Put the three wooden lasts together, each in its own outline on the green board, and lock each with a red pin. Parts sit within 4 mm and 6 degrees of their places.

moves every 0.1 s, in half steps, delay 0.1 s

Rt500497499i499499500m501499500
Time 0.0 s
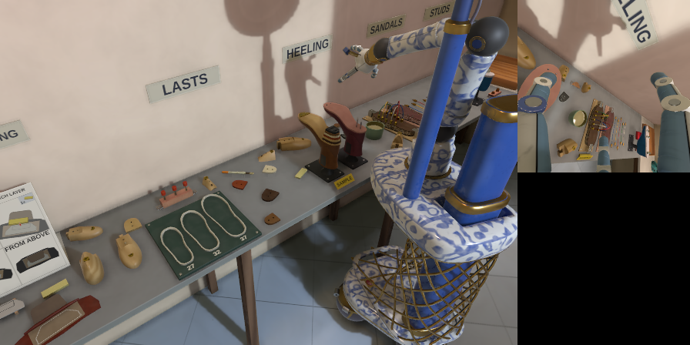C537 R596631599486554583579456542142t500418647i571541647m429541647e648572483

Rt500489495i496498501m504498501
Rt500490495i484491505m516491505
Ri484491505m517491505
Ri483490504m517490504
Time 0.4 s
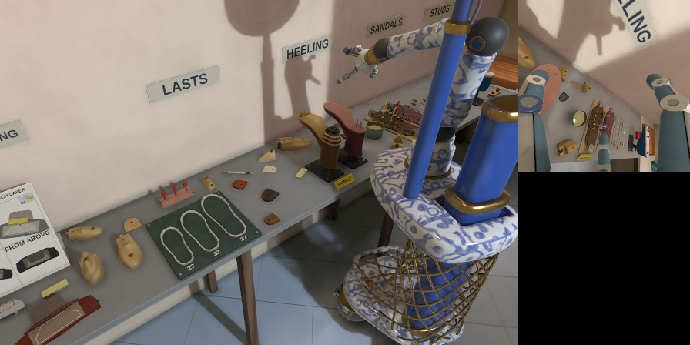C537 R596631599486554583579456542141t500409642i562536649m438536649e648572483

Ri483490502m517490502
Ri483490501m517490501
Ri483490500m517490500
Ri484490499m516490499
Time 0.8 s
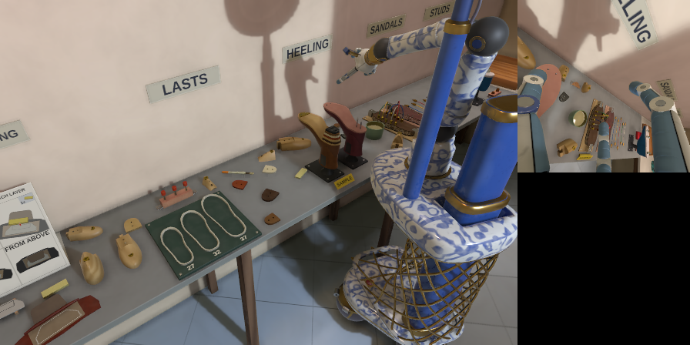C537 R596631599486554583579456542110t500408642i542524652m458524652e648572483

Ri484491498m516491498
Rt500499499i484491496m516491496
Rt500498499i485492496m514492496
Rt500497499i489494496m510494496
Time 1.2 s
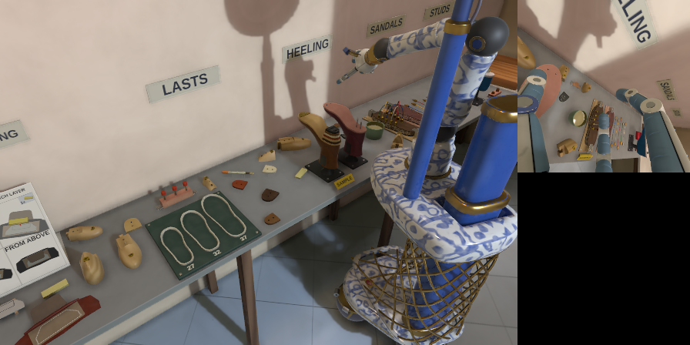C537 R596631599486554583579456542081t500407641i523513650m477513650e648572483

hold
R498498501t500497499
R495496507497498499500
R487494517494498497500
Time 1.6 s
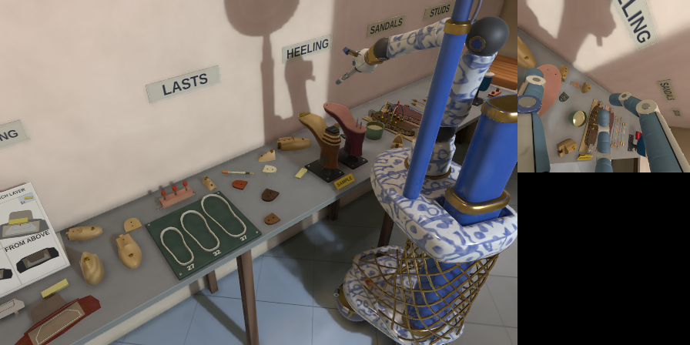C537 R595631599486555582579456543072t500403640i515509647m484509647e648571485

R479492528489496493500
R471494538485492490500
R463500547479488487500
R454510552472484484500
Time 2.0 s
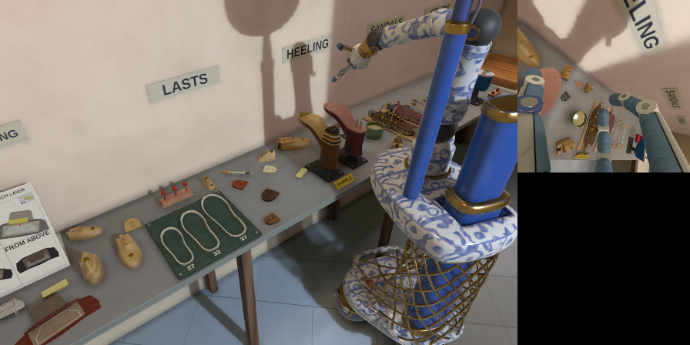C537 R590630606486563576574456550072t500403640i515509647m484509647e648569495

R445522553468480481500
R436536549466472481500m501500500
R426550540463464480500e446520619
R416560530461456481500e433532612
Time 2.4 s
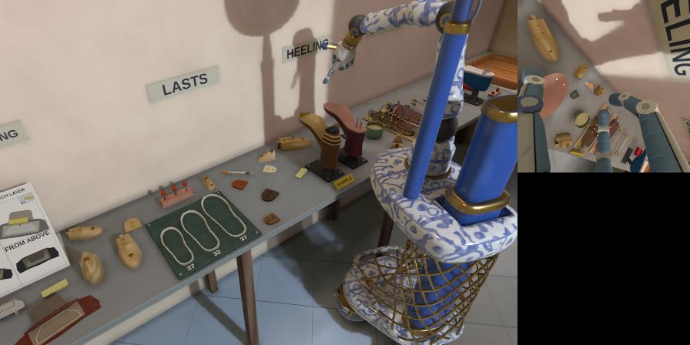C537 R577637616485583555557462573072t500403640i515509647m485509647e642568520

R409566518462450483500e423544602
R407568507467446487500e420554590
R407566496470446492500e420560574
R413562486474448494500e424562560
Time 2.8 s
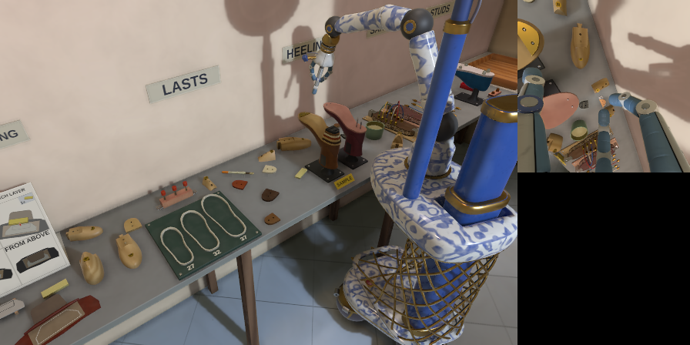C537 R558652618482596523521481596072t500403640i515509647m485509647e625578543

R422556481480450498500e433558544
R435546480486456499500e444550530
R450534481489466502500e458540520
R466522485492478502500e472526512
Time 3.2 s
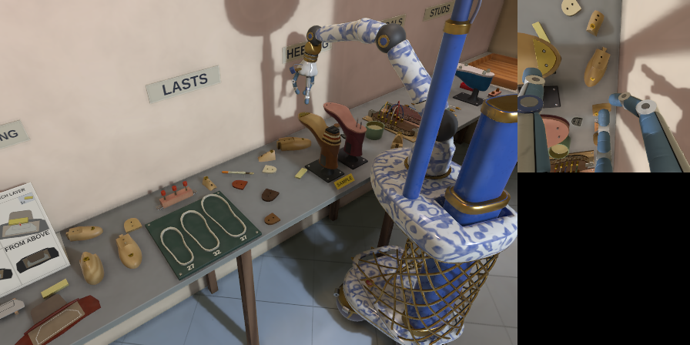C537 R541663613480598502486496599072t500403640i515509647m485509647e610591553

R486510492497490502500e487512505
R496502498
hold
R501500502500500500500
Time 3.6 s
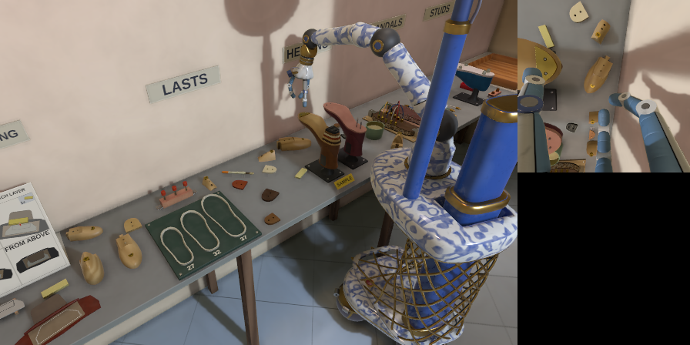C537 R538665612479598498479498598072t500403640i515509647m485509647e606594555

hold
R500490500
R500472500
R498452497
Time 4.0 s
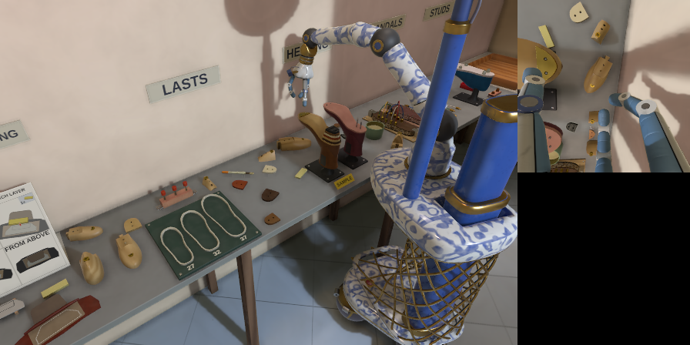C537 R538664612479598498479498598072t500403640i515509647m485509647e606594555

R493436495
R478450485
R452494470
R437540458
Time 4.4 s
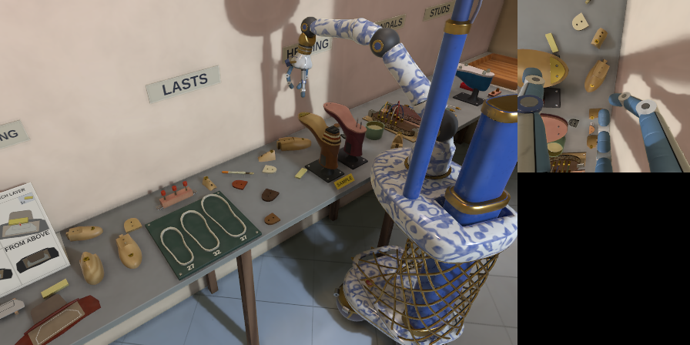C537 R533654609479598498479498598072t500403640i515509647m485509647e604595554

R436574456
R439592459
R441598462
R441600462
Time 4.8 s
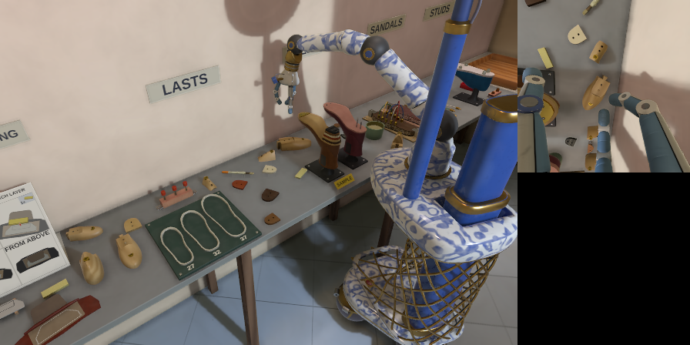C537 R520670601480598498479498598072t500403640i515509647m485509647e598600552

R443600461
R442600460
R443600461
R448600470
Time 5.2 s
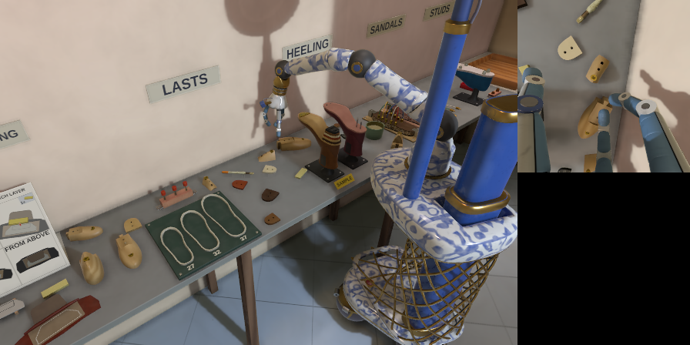C537 R507692592480598497479498598072t500403640i515509647m485509647e588610551

R460606484
R490590510
R535550552
R569512580
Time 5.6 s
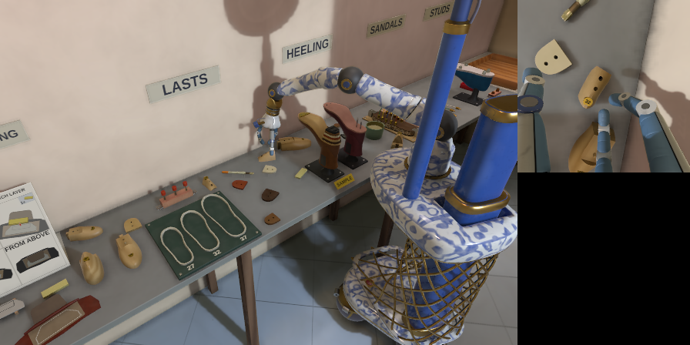C537 R504713594480598498479498598072t500403640i515509647m485509647e582625554

R582492589
R579484584
R572484576
R563488565
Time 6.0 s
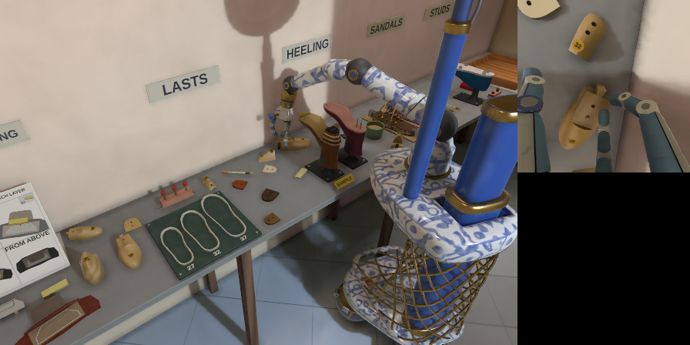C537 R519711610479598498479498598072t500403640i515509647m485509647e589621561

R552498553
R540506541
R528514528
R516514516
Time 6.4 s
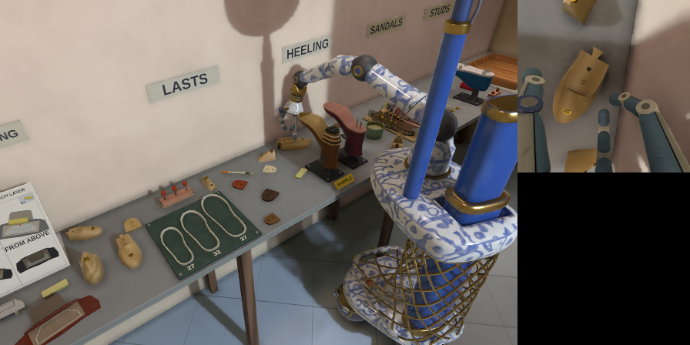C537 R530712621479598498479498598072t500403640i515509647m485509647e596621569

R506508506
hold
hold
R501512497500498500500
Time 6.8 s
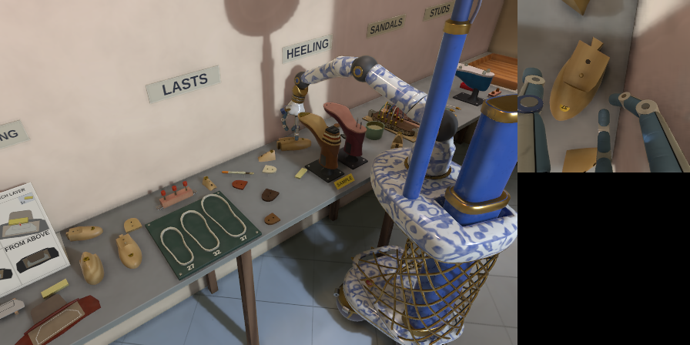C537 R531713622479598498479498598072t500403640i515509647m485509647e596622569

R501524495
R501534495500498500500
R502540496
R502538499
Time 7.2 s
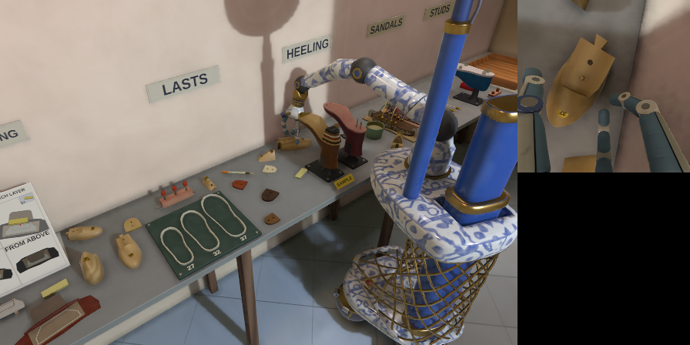C537 R531719621479598497478498597072t500403640i515509647m485509647e596624570

R502530499
R502522499
R500516500
hold
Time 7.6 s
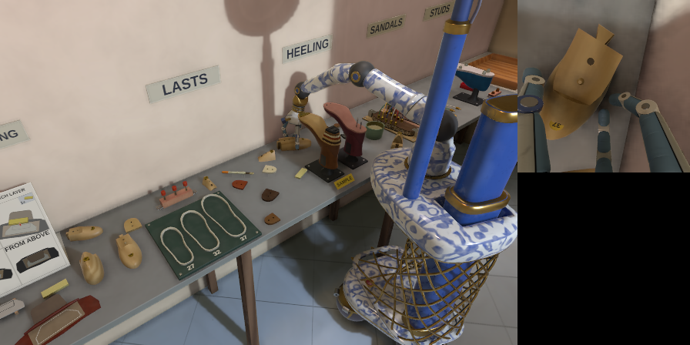C537 R531725621479598497478498597072t500403640i515509647m485509647e595627571

hold
hold
R499502498500498500500
R499506498
hold
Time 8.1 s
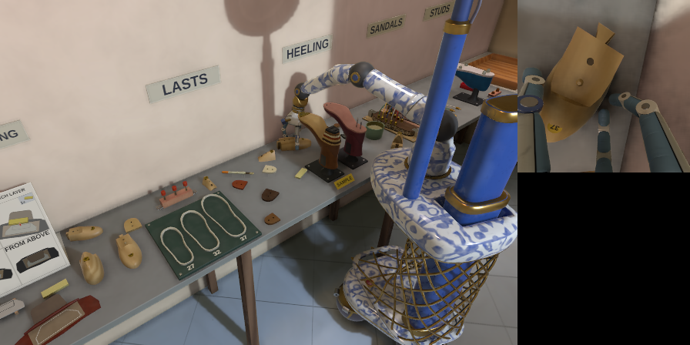C537 R531726621479598497477498597072t500403640i515509647m485509647e595628571

Rm499500501
Rm498500501
Rm497500501
Rt500518507i497498500m501499500
Rt500520507i495497500m503498500
Rt500513506
Rt500506502i499499499m499500500
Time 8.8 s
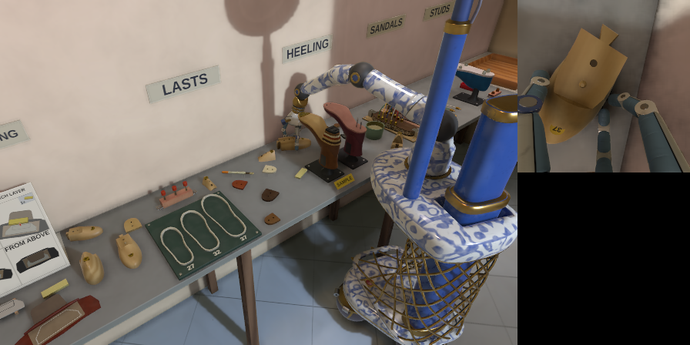C537 R531726621479598497477498597062t500414644i513508647m487508646e595629571

Rt500523504i488491492m510492494
Rt500535504i478485483m521486485
R500502500503500501500t500542503i471481475m529481476
Rt500540503i477479478m523479479
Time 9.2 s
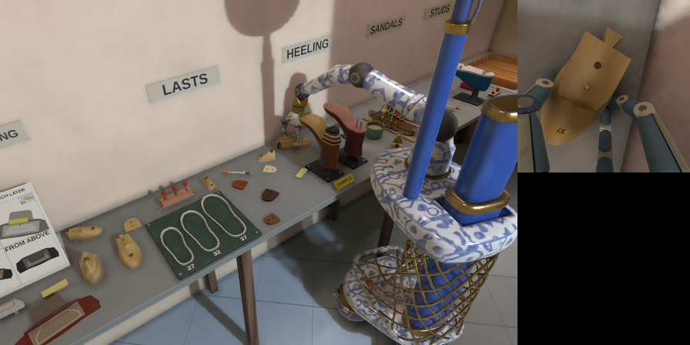C537 R531726621479598497477498597054t500419645i507510645m492510645e595629571

Ri478477479m520478480
Ri479476479
Rm519477481
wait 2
R500484500i480476480
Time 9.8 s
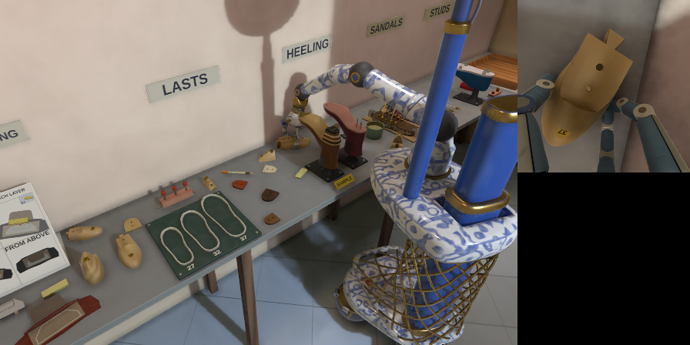C537 R531726621479598498477497597053t500421644i505511644m494511644e595628570

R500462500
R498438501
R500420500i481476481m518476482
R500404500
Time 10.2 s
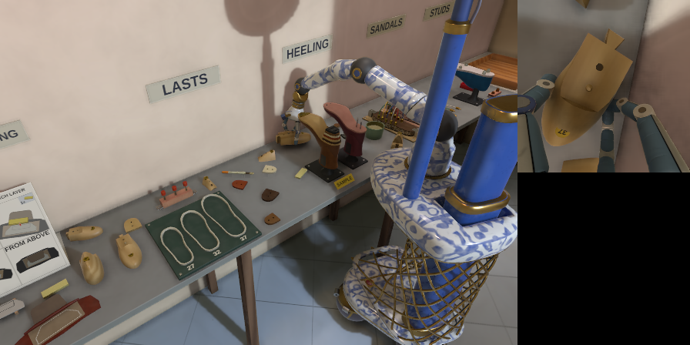C537 R531717621479598498477497597053t500421644i505511645m494511644e596624569

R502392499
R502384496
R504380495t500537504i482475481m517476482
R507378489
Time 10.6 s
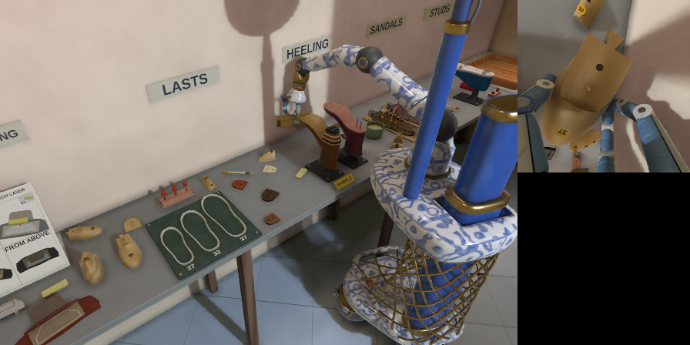C537 R532693620479598498477497597053t500421644i505511645m494511644e599612566

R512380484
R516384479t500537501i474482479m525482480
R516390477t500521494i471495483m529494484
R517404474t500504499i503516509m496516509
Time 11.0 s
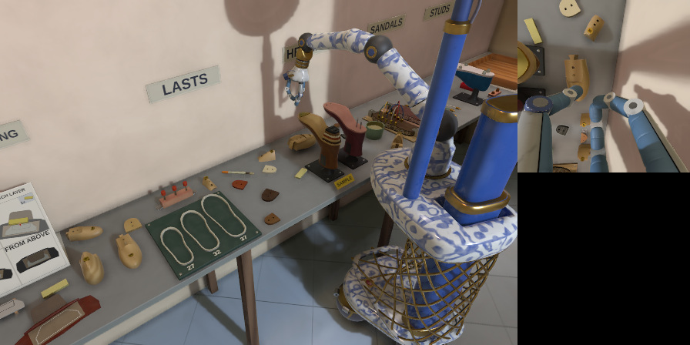C537 R534667617479598498477496597026t500459647i505489639m495490639e603601560

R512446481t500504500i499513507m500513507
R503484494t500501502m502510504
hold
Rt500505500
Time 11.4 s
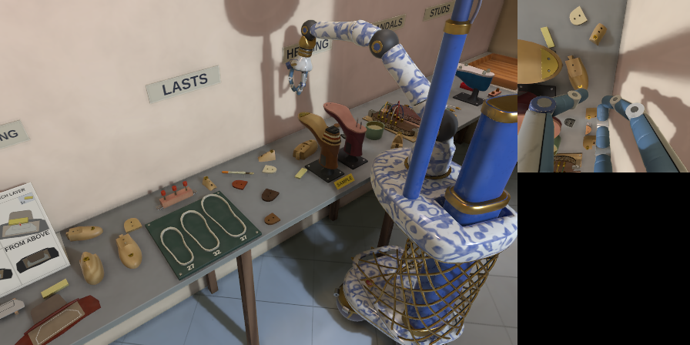C537 R536657614479598498477497597015t500467647i507502648m493502647e606596557

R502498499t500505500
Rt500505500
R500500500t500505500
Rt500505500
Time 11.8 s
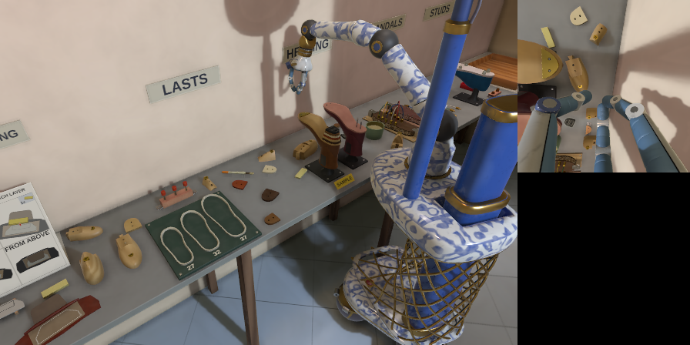C537 R536657614479598498477497597012t500472647i507502648m494502648e606596557

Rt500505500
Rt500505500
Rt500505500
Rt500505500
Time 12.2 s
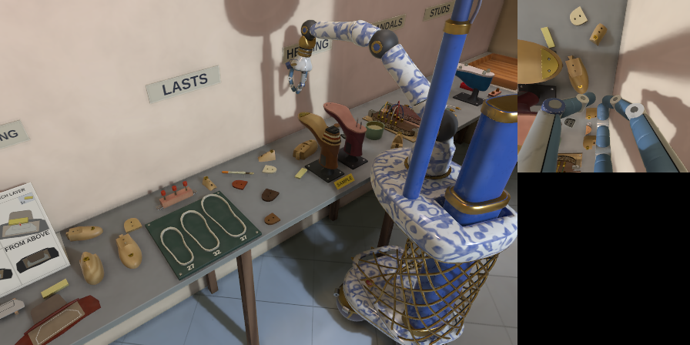C537 R536657614479598498477497597007t500478647i507502648m494502648e606596557

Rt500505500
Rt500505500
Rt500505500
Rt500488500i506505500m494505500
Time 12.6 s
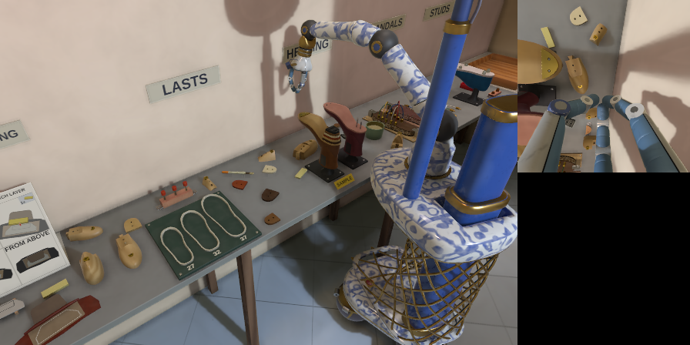C537 R536657614479598498477497597003t500484647i507502648m494502648e606596557

Rt500482503
Rt500477505i506505500m494505500
Rt500477503i506504499m494504499
Rt500476501i503502499m496502499
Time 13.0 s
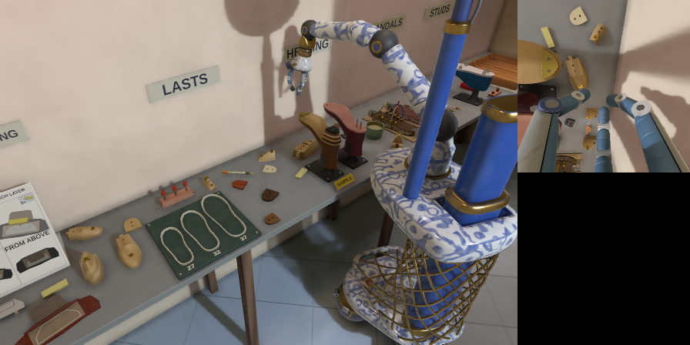C537 R536657614479598498477497597025t500465650i512507648m488507647e606596557

Rt500476499
Rt500476497
Rt500477495
Rt500482496
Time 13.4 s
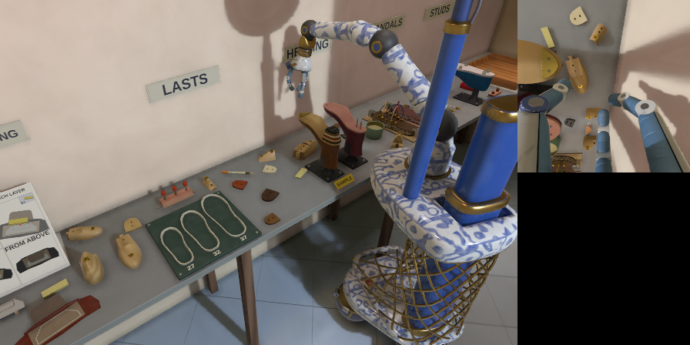C537 R536657614479598498477497597049t500435649i514508647m485508646e606596557

Rt500488497
Rt500492498
Rt500493498
Rt500494499
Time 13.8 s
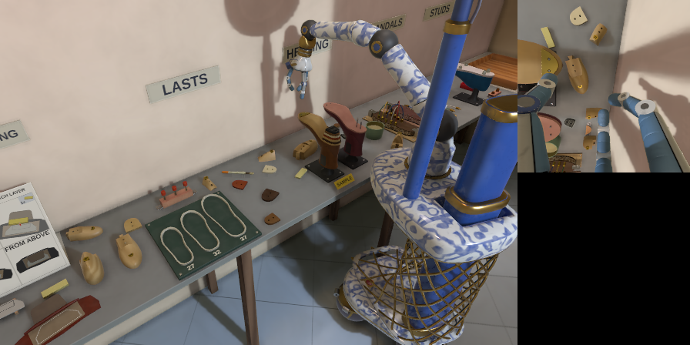C537 R536657614479598498477497597060t500419645i514508647m485508646e606596557

Rt500497500
Rt500494498
Rt500493497
Rt500492497
Rt500494497
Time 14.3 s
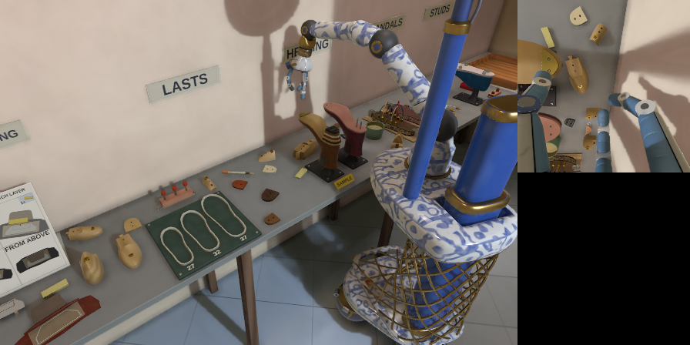C537 R536657614479598498477497597067t500409642i514508647m485508646e606596557

Rt500494497
Rt500495497
hold
hold
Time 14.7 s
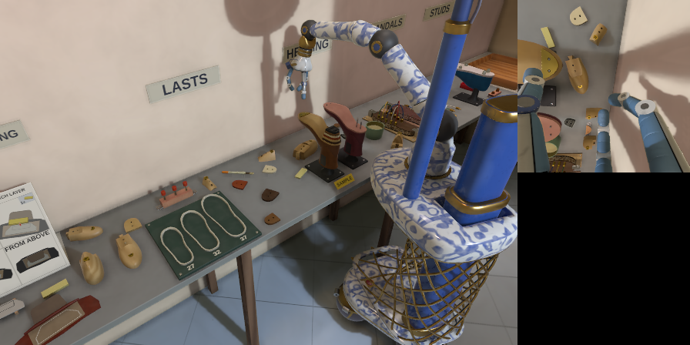C537 R536657614479598498477497597071t500403639i514508647m485508646e606596557

hold
R502516508500496500500
R506534518498492501500
R508552526497486502500
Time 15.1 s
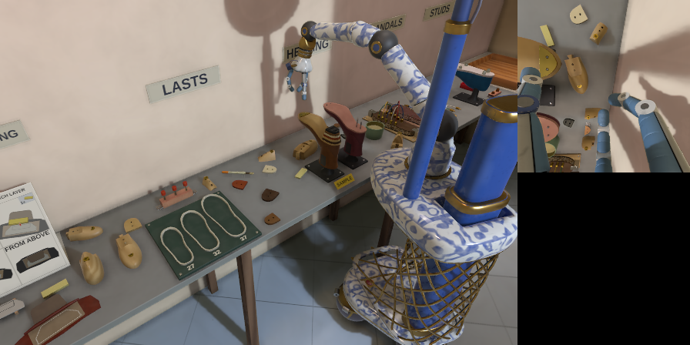C537 R537660615479598497475497597072t500401638i514508647m485508646e606597557

R509562527497478502500
R509572527498472504500
R509578523496470505500
R510580513496468505500
